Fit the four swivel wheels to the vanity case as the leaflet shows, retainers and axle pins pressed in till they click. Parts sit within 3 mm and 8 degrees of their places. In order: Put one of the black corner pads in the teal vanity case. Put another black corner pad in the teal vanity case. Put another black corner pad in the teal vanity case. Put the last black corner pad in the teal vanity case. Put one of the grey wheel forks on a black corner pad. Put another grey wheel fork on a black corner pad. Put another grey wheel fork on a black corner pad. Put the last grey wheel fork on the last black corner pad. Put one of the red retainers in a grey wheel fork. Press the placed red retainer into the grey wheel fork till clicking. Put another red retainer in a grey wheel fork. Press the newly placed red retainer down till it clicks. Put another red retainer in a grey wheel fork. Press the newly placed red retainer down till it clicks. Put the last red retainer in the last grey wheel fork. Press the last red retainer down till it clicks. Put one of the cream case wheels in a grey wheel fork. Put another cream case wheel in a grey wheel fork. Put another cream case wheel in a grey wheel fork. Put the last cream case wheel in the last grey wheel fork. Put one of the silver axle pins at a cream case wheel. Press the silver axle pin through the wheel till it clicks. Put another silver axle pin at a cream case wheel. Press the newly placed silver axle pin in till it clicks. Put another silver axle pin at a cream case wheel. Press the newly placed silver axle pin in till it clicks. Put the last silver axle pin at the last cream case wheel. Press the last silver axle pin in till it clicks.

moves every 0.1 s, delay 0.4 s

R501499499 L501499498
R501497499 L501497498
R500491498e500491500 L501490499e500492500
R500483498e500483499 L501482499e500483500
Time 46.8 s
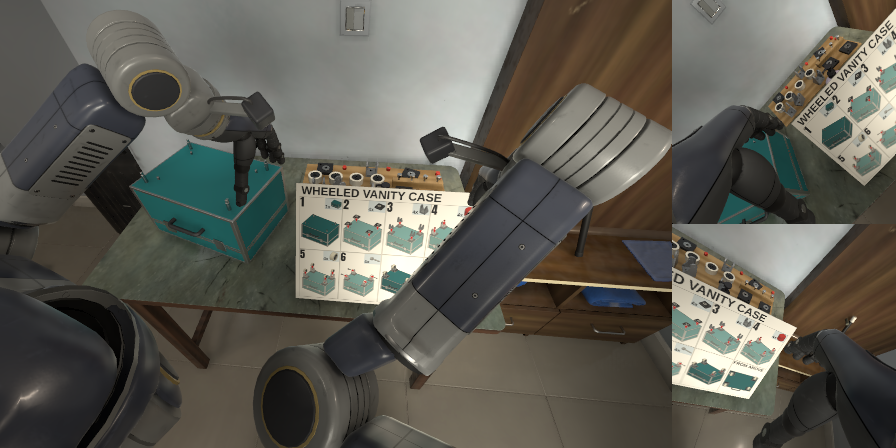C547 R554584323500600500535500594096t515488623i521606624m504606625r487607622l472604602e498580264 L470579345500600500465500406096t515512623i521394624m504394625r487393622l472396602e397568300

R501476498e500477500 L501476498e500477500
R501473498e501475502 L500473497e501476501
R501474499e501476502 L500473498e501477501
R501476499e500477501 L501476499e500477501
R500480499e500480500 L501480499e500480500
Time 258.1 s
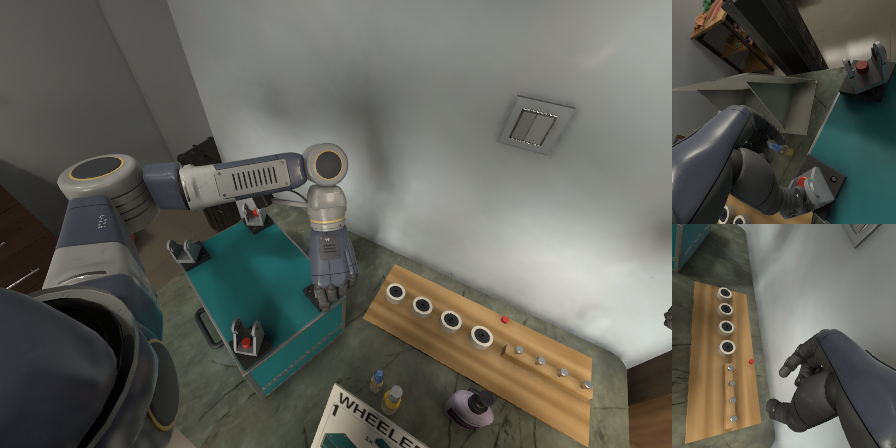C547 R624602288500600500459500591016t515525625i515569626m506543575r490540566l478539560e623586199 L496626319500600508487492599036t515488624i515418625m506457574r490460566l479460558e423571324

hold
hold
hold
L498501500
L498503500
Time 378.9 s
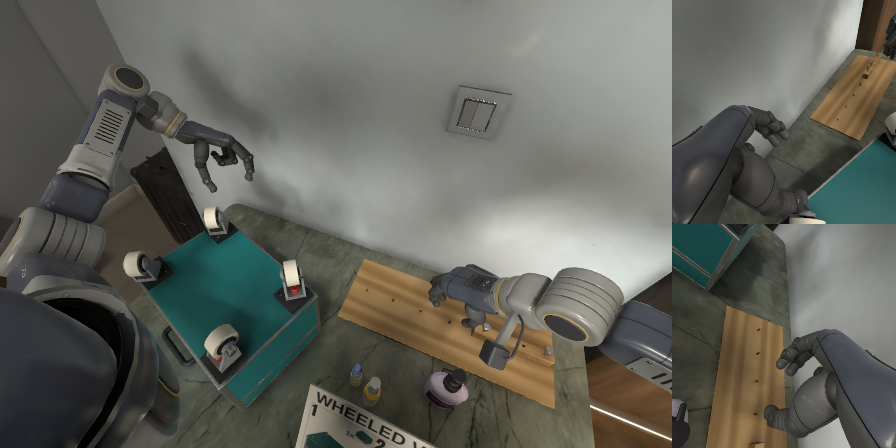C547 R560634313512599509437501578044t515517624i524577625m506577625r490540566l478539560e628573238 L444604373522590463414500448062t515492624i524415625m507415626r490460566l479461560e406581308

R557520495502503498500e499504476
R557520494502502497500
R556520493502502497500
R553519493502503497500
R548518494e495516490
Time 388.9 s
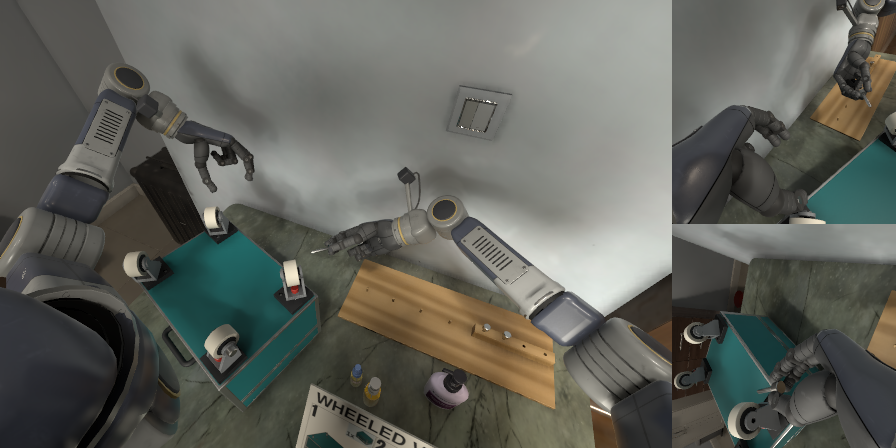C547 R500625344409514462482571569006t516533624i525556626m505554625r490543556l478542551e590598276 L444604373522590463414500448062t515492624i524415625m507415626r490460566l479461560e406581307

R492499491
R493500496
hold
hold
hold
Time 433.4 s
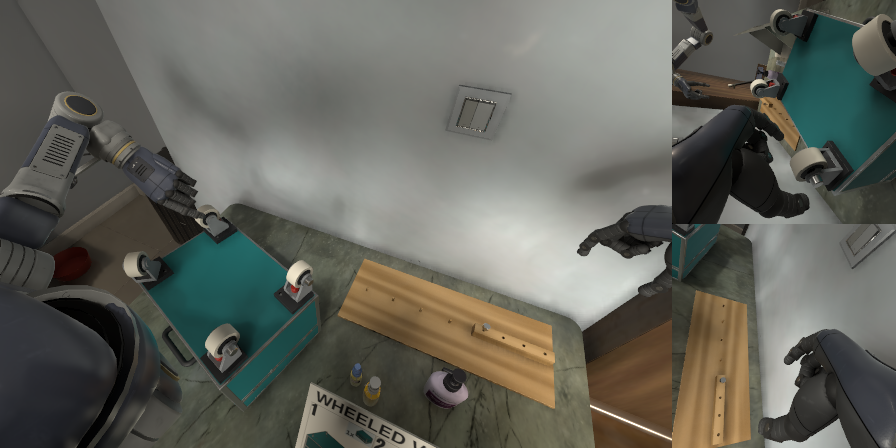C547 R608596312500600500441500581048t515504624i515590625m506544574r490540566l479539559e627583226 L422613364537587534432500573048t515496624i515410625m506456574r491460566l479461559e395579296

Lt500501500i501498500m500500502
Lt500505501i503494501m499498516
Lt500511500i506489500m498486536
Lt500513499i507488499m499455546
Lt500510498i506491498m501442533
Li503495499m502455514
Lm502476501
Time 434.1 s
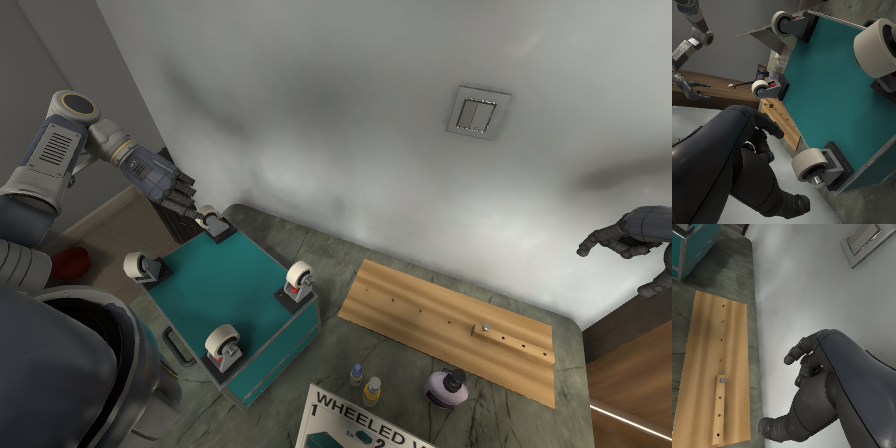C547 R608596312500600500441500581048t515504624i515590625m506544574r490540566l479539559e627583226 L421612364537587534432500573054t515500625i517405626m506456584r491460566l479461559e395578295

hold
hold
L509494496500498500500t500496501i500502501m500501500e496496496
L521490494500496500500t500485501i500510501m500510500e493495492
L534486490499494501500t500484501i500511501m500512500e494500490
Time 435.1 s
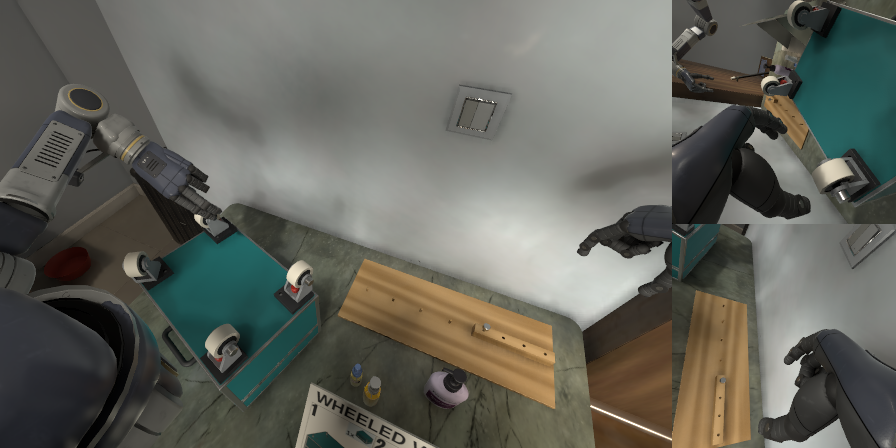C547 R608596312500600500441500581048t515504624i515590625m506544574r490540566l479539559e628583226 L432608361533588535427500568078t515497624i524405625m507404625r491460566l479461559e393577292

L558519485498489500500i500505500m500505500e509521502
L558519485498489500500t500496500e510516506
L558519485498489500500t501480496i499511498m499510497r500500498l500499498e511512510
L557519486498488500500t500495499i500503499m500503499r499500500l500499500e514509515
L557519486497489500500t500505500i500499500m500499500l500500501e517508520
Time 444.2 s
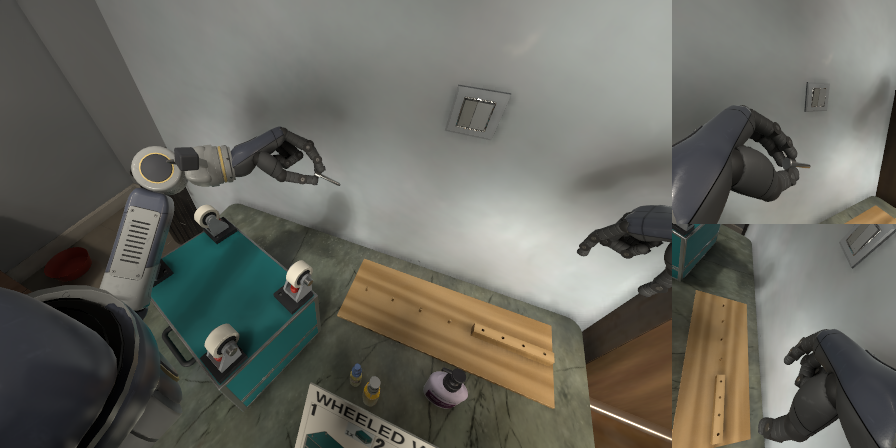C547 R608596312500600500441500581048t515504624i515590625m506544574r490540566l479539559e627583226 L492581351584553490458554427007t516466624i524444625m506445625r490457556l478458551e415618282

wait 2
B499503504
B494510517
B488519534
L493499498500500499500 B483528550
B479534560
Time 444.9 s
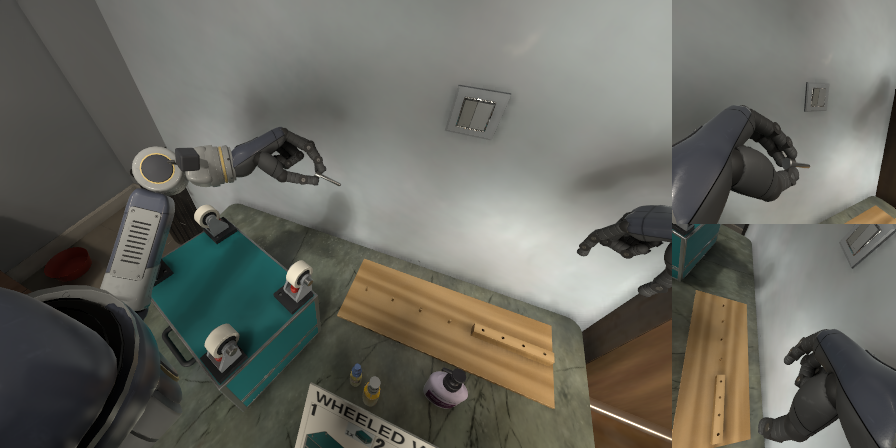C547 R608596312500600500441500581048t515504624i515590625m506544574r490540566l479539559e627583226 L492581351584553490458554427007t515466624i524444625m506445625r490457556l478458551e415619282

B477537564
B478535562
L503499498 B482530554
B486523541
B492514525
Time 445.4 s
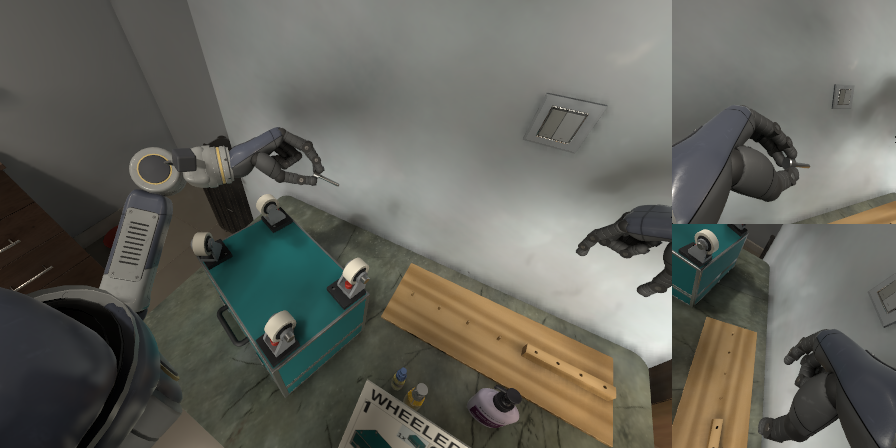C547 R607596312500600500441499581048t515504624i515590625m506544574r490540566l479539559e626583226 L491581350584553490458554427007t515466624i524444625m506445625r490457556l478458551e414619282

hold
hold
hold
hold
L496499498
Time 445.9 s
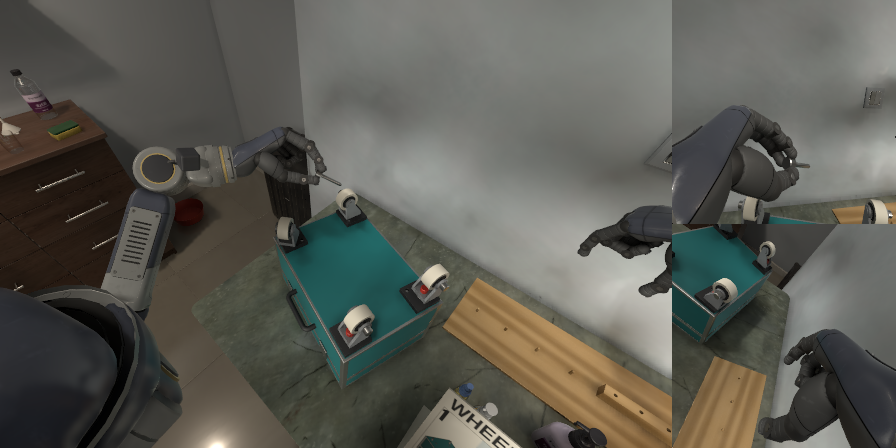C547 R609596312500600500441500581048t515504624i515590625m506544574r490540566l479539559e629583226 L493581351585552490458554427007t515466624i524444625m506445625r490457556l478458551e418619283

hold
hold
hold
hold
hold
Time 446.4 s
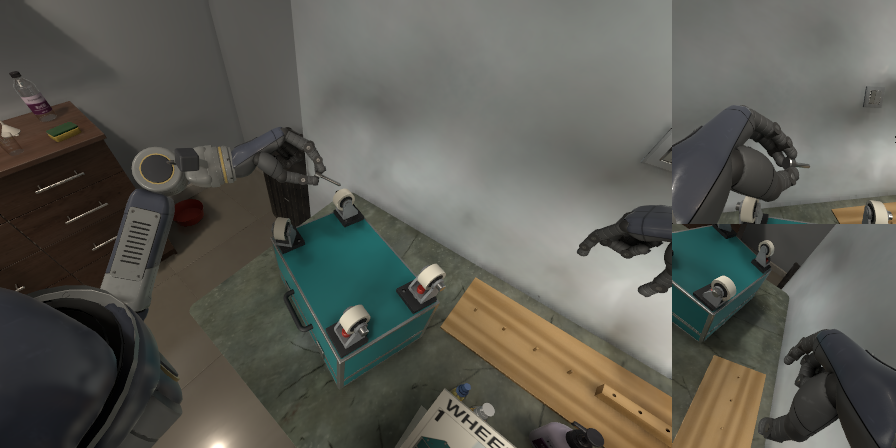C547 R608596312500600500441500581048t515504624i515590625m506544574r490540566l479539559e627583226 L492581350584553490458554427007t515466624i524444625m506445625r490457556l478458551e415619282

L491504498499499498500
L482511497498499496500
L471518497497498494500
L463524497496498492500
L457528496495498490500m500511494
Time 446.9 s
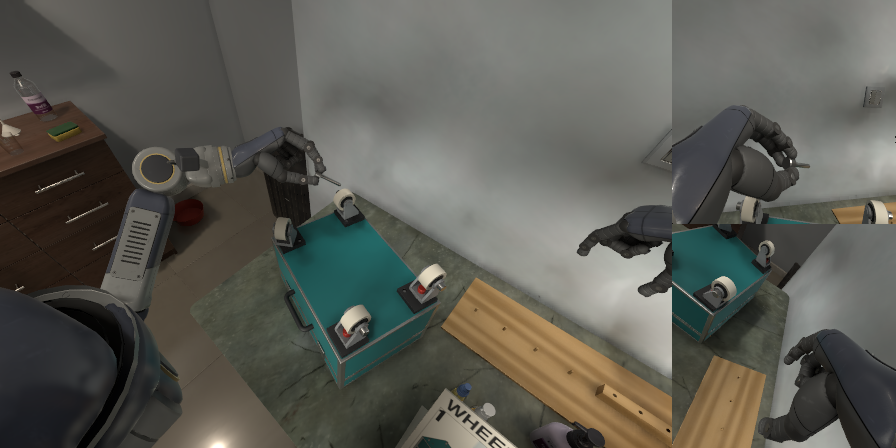C547 R608596312500600500441500581048t515504624i515590625m506544574r490540566l479539559e627583226 L492581350584553490458554427007t515466624i524444625m506445625r490457556l478458551e415619282

L453530496495497489500t499480493i498509497m500512494e514513475
L452531496495497489500t500478491i498510496m499513493
L452532495495497490500t500476491
L455530496495498491500
L460526496495498491500i497510496e506502499
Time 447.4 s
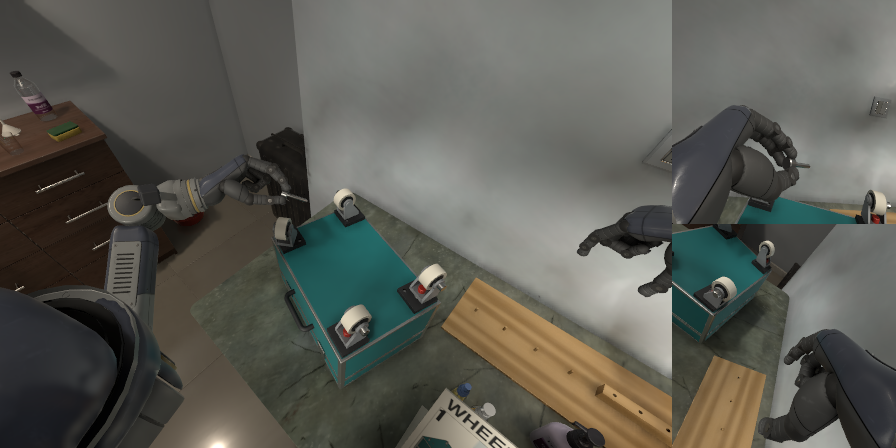C547 R608596312500600500441500581048t515504624i515590625m506544574r490540566l479539559e627583226 L474592349592538491469554422007t515466624i524444625m507445625r490457556l478458551e422627270

L470520497496499493500
L480514498497499496500
L489506498
L496501498500500500500t499484494i499507497m500510494
L500499499
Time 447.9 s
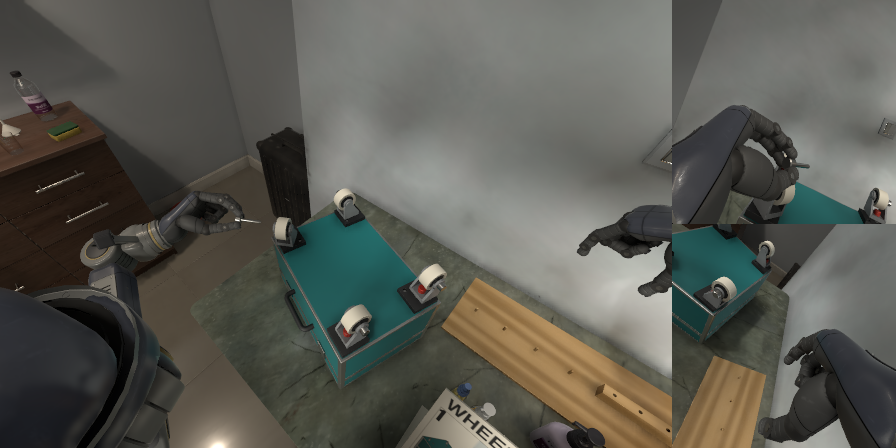C547 R608596312500600500441500581048t515504624i515590625m506544574r490540566l479539559e627583226 L452606347598521493483552416006t515466624i524444625m506445625r490457556l478458551e428631263

Lm499510495
Li498506498
hold
L500503503
L501509509500501500500
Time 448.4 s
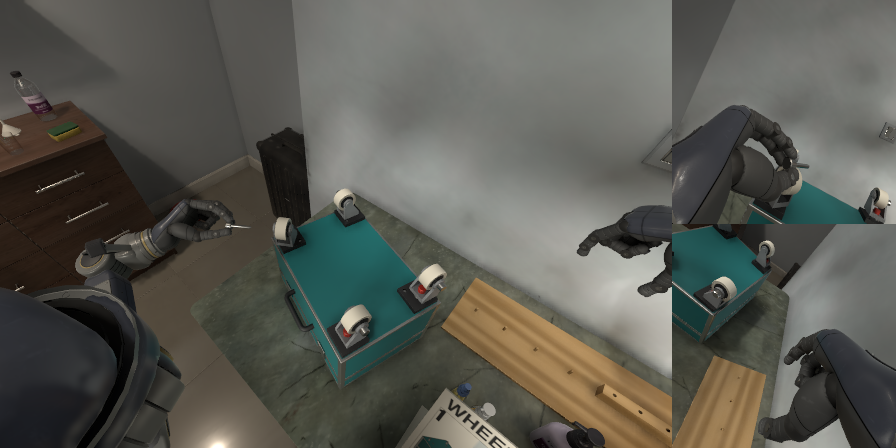C547 R608596312500600500441500581048t515504624i515590625m506544574r490540566l479539559e627583226 L447610347598517494486550415007t515467624i524444624m507445624r490457556l478458551e428631263

L503517518500503499500
L504525526500504499500
L505527528500504500500t500483494i499508497m500511494
L505524523500503500500t500480493i498509497m500512494
L507516514500502500500t500478492i498510496m500513493
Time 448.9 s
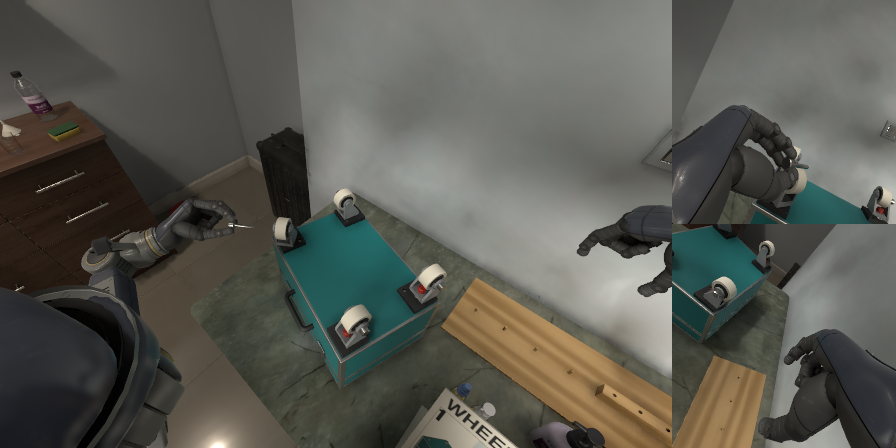C547 R608596312500600500441500581048t515504624i515590625m506544574r490540566l479539559e627583227 L447613350598517492485550415007t515466624i523444625m505445624r490457556l478458551e427630265

L510507505t501476491i498510496m500514493
L510500499t500480493i498509497m500512494
Lt499484495i498506498m500510495
hold
Li499507497
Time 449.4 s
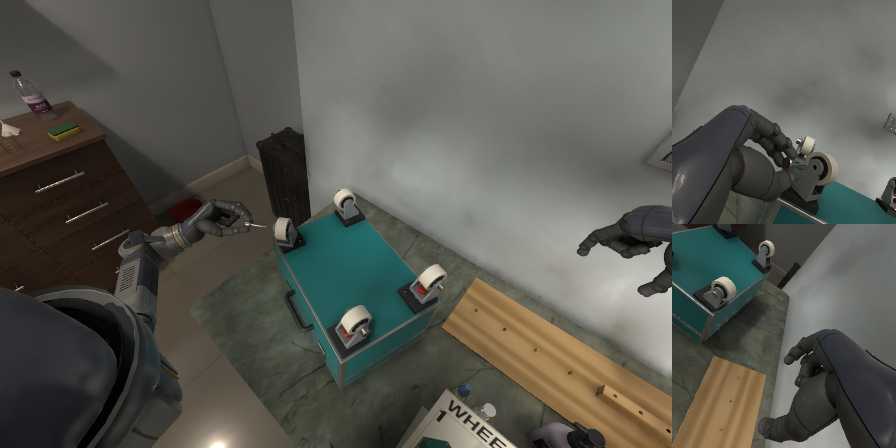C547 R608596312500600500441500581048t515504624i515590625m506544574r490540566l479539559e627583226 L450625361598516486480550416006t515466624i523444625m505445624r490457556l478458551e422625277

hold
L501500499
L503500498
L505500498
L504499498
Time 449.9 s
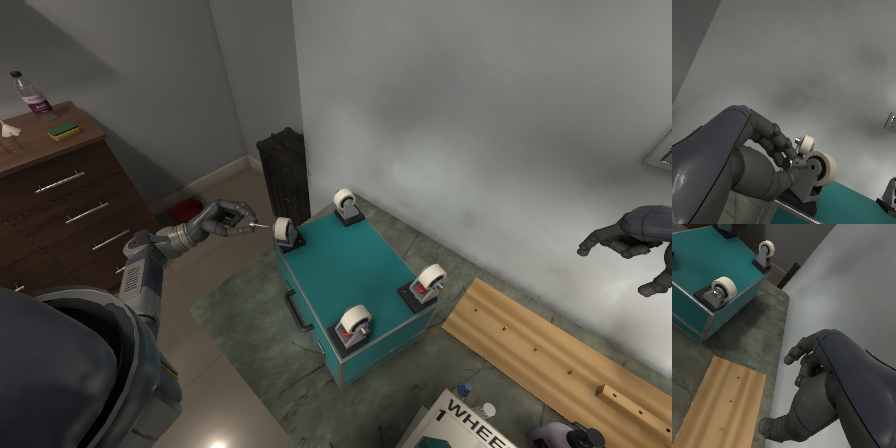C547 R608596312500600500441500581048t515504624i515590625m506544574r490540566l479539559e627583226 L452625361598516486480550416007t515467624i523444625m505445624r490457556l478458551e423626277

L503499499
L503500499
L503500499
L503499499
L505499498t501480493i498507497m500511494
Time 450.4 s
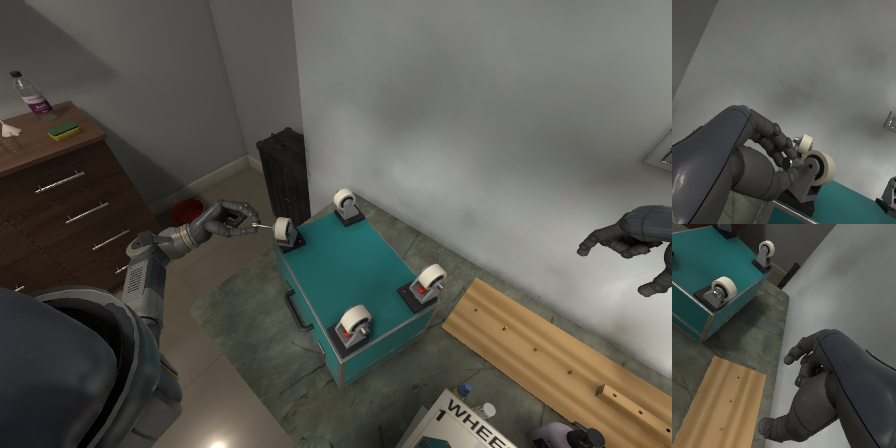C547 R608596312500600500441500581048t515504624i515590625m506544574r490540566l479539559e627583226 L454625361598516486480550416007t514467624i524445625m505445624r490457556l478458551e424626276

L506499498t501478492i498508497m500512494
L507499497t502475490i498509496m500513493
L509500497
L501499499
L499499499i498510496
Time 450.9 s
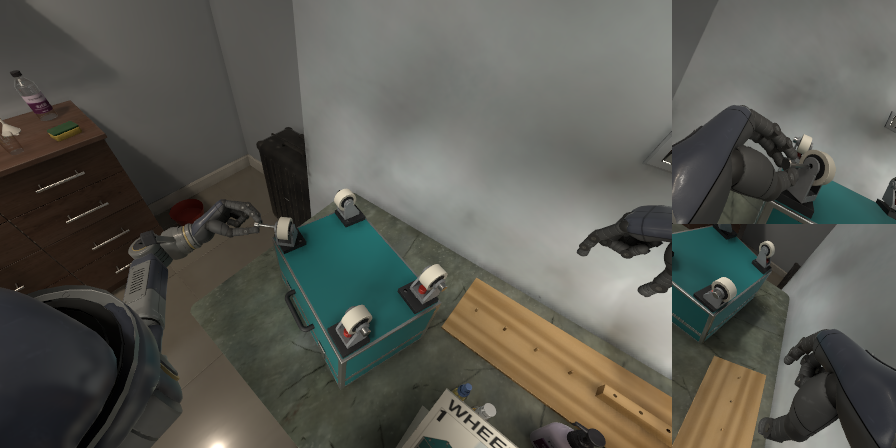C547 R608596312500600500441500581048t515504624i515590625m506544574r490540566l479539559e628583226 L455625361598516487480550416006t514467624i523445624m505445624r490457556l478458551e425627276

hold
hold
hold
hold
Lt500481493i498508497m499510495
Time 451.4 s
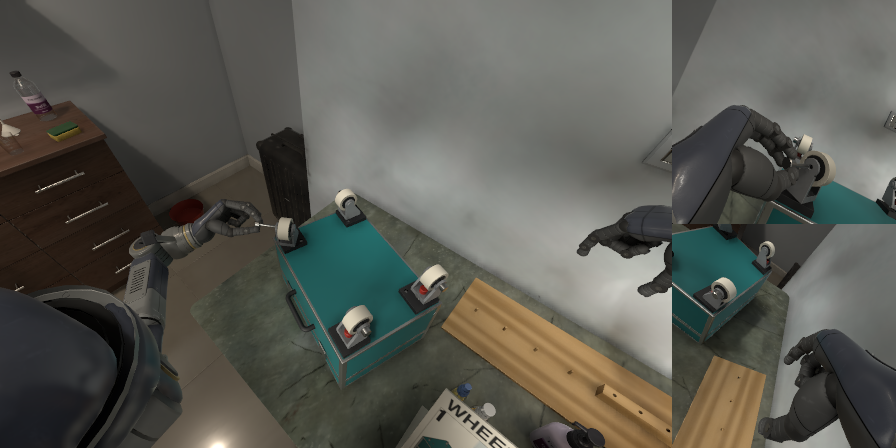C547 R608596312500600500441500581048t515504624i515590625m506544574r490540566l479539559e627583226 L455625361598516486480550416006t515466624i524445624m506445624r490457556l478458551e425627276

Lt499484494i498507497m499509495
L498499499
L493500500
L489499501i498506498
L492499501
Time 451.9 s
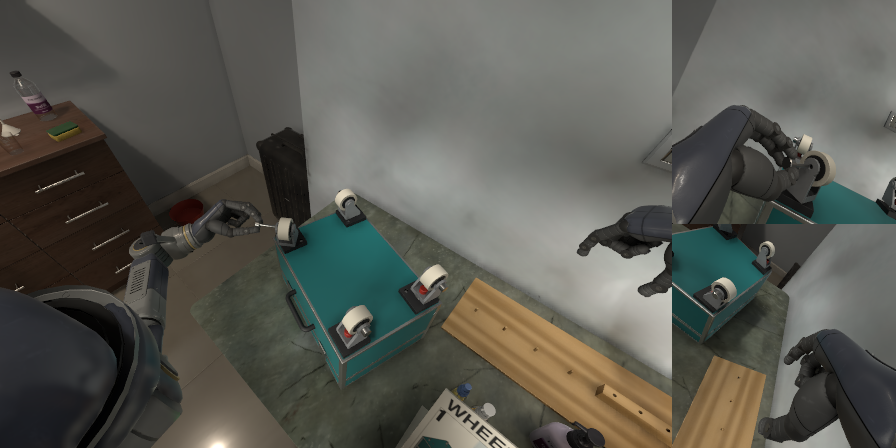C547 R608596312500600500441500581048t515504624i515590625m506544574r490540566l479539559e627583226 L455625361598516486480550416006t515466624i524444625m506445624r490457556l478458551e425627276

hold
hold
L500499499499500500500
L500498500495500501500
L499497502490499502500
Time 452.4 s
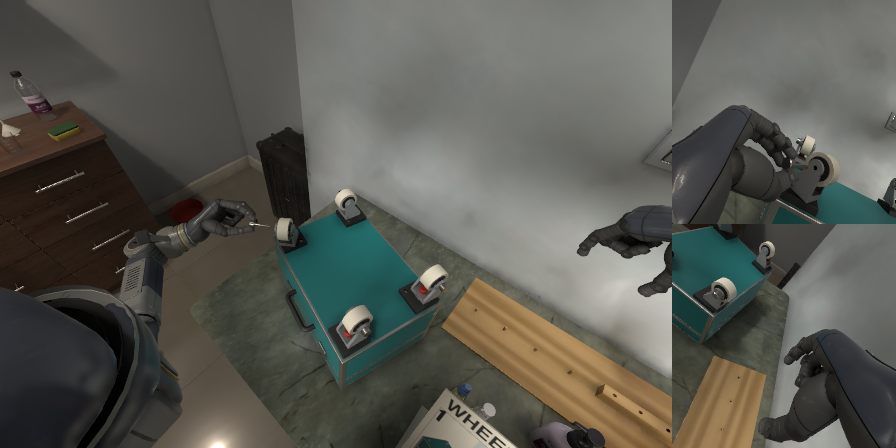C547 R608596312500600500441500581048t515504624i515590625m506544574r490540566l479539559e627583226 L452625362598516486480550416007t515466624i523444625m505445624r490457556l478458551e424626277

L498495505483497503500
L499494508477496504500
L499493509474495505500
L498493509473495506500e485492498
L498493509473495505500e482488501
L498494508475496505500
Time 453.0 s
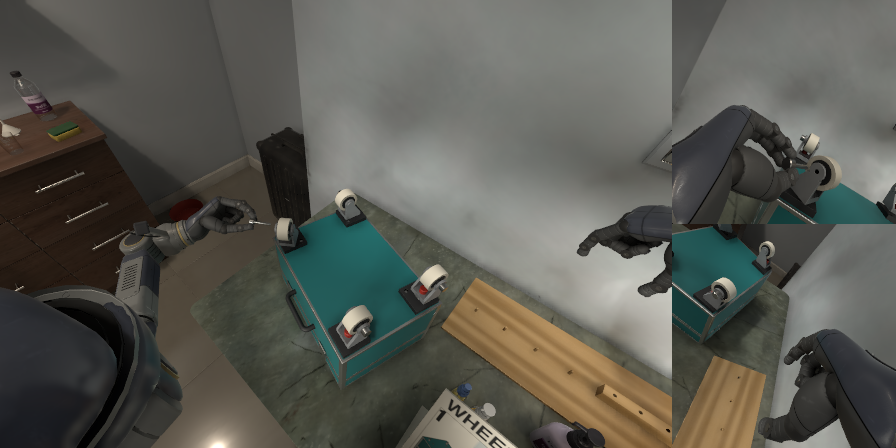C547 R608596312500600500441500581048t515504624i515590625m506544574r490540566l479539559e627583226 L452624363598516485480540411007t515466624i523444625m505445624r490457556l478458551e423626276

L499495506480497504500
L499496504486497502500
L500497501493499501500
hold
hold
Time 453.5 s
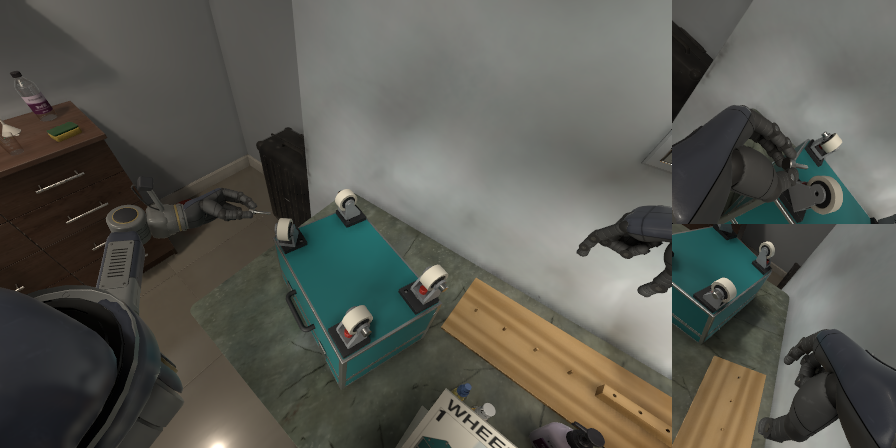C547 R608596312500600500441500581048t515504624i515590625m506544574r490540566l479539559e627583226 L451621368597518485487487402007t515466624i523444625m505445624r490457556l478458551e416621275

hold
L498504492500501497500
L497509484500502494500
L497511479500503492500
L498511479500504492500
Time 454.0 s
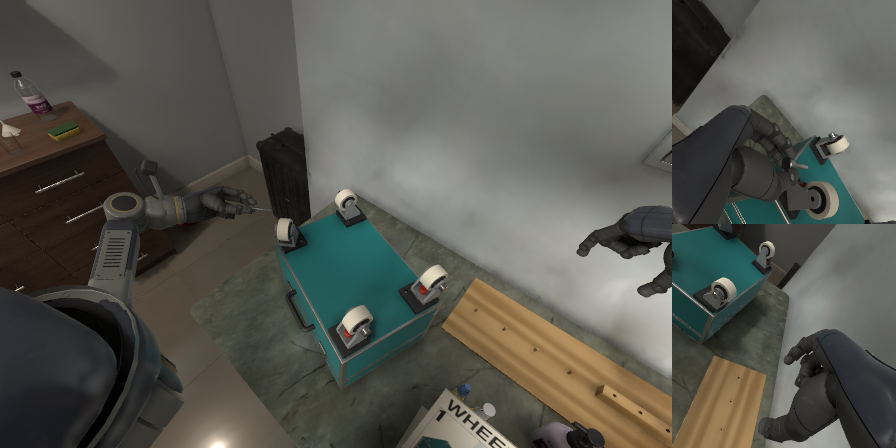C547 R608596312500600500441500581048t515504624i515590625m506544574r490540566l479539559e627583226 L451620369597519484490474404007t515466624i523444625m505445624r490457556l478458551e413619277

L504507485500503495500
L509503492
L508500497
hold
hold
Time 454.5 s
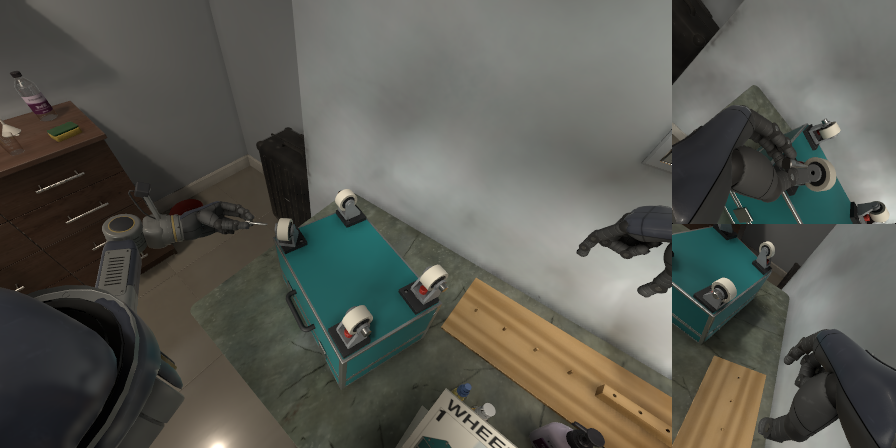C547 R608596312500600500441500581048t515504624i515590625m506544574r490540566l479539559e627583226 L450625361598507480482475405007t515466624i523444625m505445624r490457556l478458551e417623272

hold
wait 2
L502500498
L503500498499500500500
L504500498
L503500499
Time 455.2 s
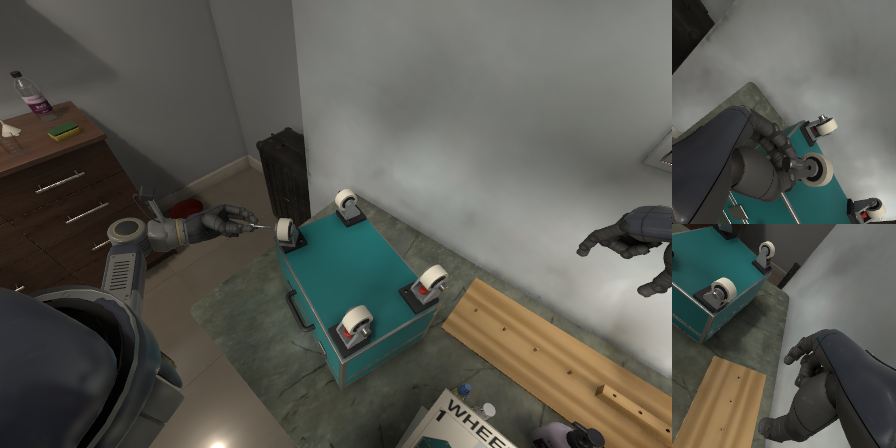C547 R608596312500600500441500581048t515504624i515590625m506544574r490540566l479539559e627583226 L453625360598507479482475405007t515466624i523444625m505445624r490457556l478458551e419625271

L503500499
L503500499
L503500499
L503500498e499500498
L504499498e499501498
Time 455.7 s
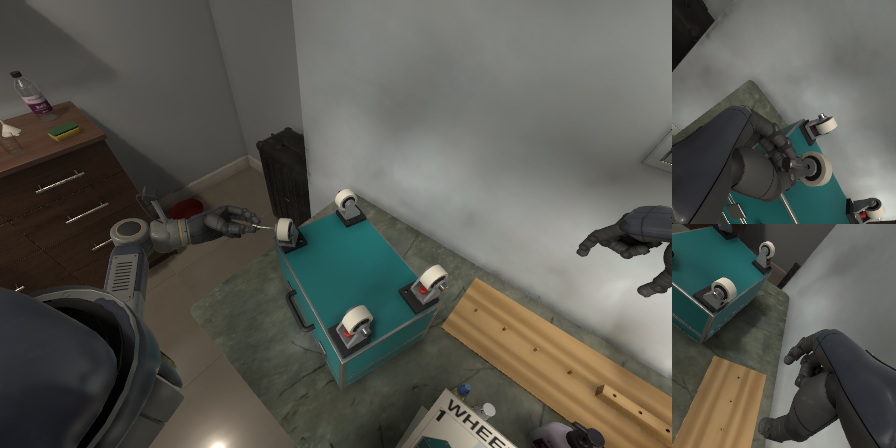C547 R608596312500600500441500581048t515504624i515590625m506544574r490540566l479539559e627583226 L454625360598507479482474405007t515466624i523444625m505445624r490457556l478458551e419625271

L504499498e501501499
L504499499t498484495i499508497m500509496e502501499
L504499499e502501499
L504499498e501501499
L504499498
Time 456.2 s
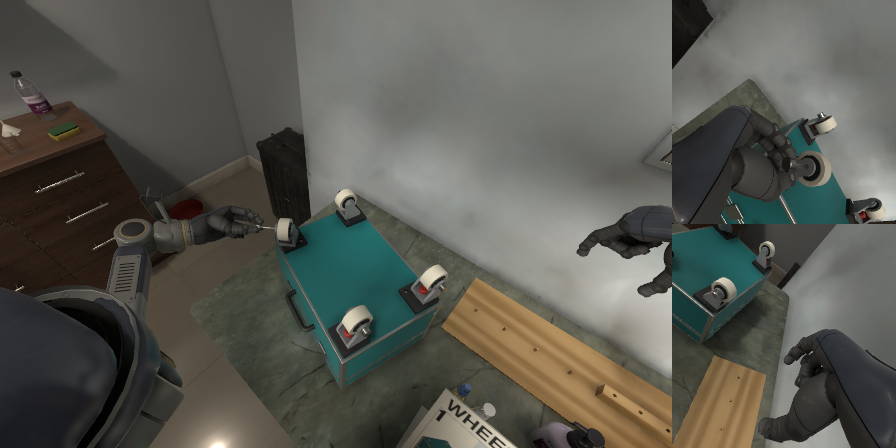C547 R608596312500600500441500581048t515504624i515590625m506544574r490540566l479539559e627583226 L456625360598507479482474405007t515466624i523444625m505445624r490457556l478458551e420625270

L503499499
L503499499
hold
Lt500480493m500510495
Lt501477492i498508497m500511495
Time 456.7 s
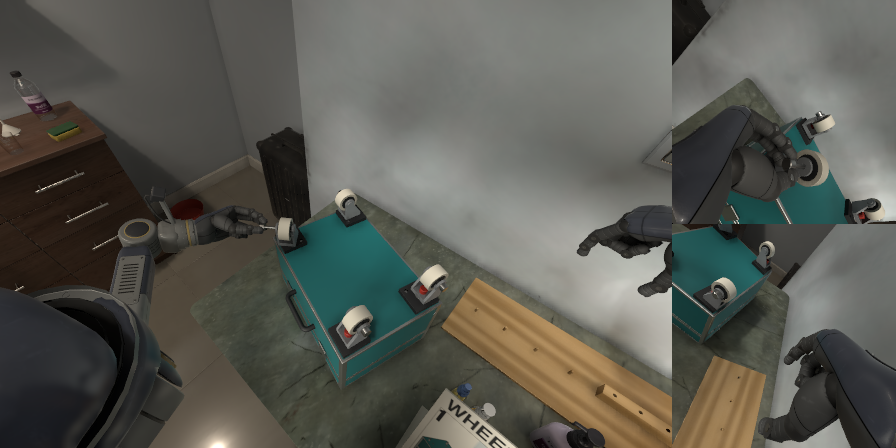C547 R608596312500600500441500581048t515504624i515590625m506544574r490540566l479539559e627583226 L459625359598507479482474405007t514467624i523445625m506445624r490457556l478458551e420626269

Lt501475490i498510496m499512494
Lt501481493i499507497m499509496
Lt500494498i500502499m500503499
Lt500501500i500499500m501499500
Lt500502500i500498500m501498500
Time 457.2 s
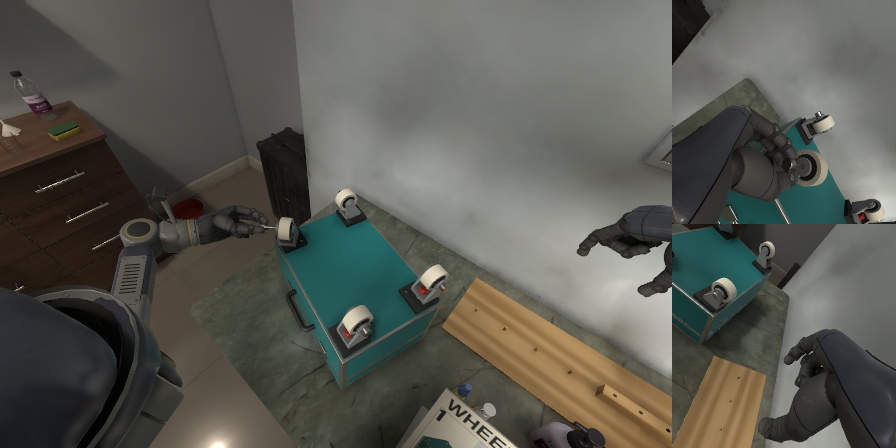C547 R608596312500600500441500581048t515504624i515590625m506544574r490540566l479539559e627583226 L459625360598507479482474405007t514467624i523445625m507445624r490457556l478458551e421626269

Lt499503500i500496500m500496500
Lt500503500i500496500m500495500
Lt500511500i500487501m500485501r500502503l501502502
Lt501517500i500479501m500479501r500502506l500501503
Lt501523500i500474501m500474501r500502506l501502506
